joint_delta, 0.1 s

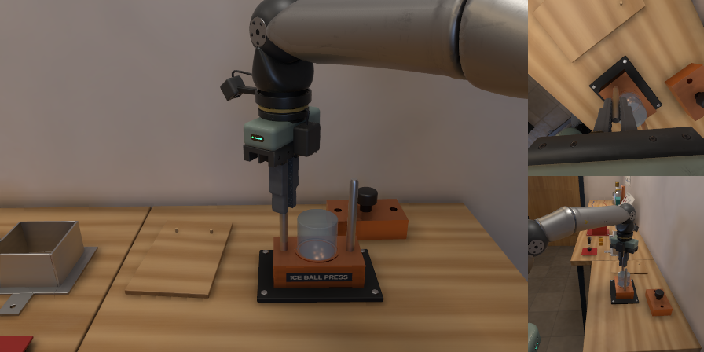R joints -18 29 23 67 -11 86 -18, 528 299 125, 0 0 -100, 83 -56 0, 11. Torso joints 271. Base. Camera -30 305 409, 91 3 -40, 3 -100 -2

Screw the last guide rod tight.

R468499447493525500748489
